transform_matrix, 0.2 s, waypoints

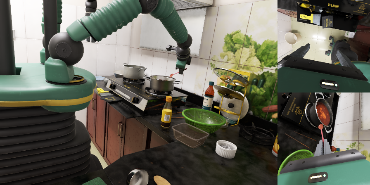R 719 -28 299, 53 55 -64, 50 41 76, 5. L 299 407 425, 0 0 -100, 0 -100 0, 110. Base. Camera -38 -872 450, 48 84 -26, 88 -48 9
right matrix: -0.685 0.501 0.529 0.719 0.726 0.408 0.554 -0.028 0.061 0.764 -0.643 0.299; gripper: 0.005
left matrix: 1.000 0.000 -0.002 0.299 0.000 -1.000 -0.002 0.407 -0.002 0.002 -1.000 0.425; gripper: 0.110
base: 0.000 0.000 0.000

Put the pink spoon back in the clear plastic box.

right matrix: -0.602 0.636 0.483 0.701 0.780 0.338 0.527 -0.080 0.172 0.694 -0.699 0.292; gripper: 0.004
left matrix: 1.000 0.000 -0.001 0.299 0.000 -1.000 0.000 0.407 -0.001 0.000 -1.000 0.425
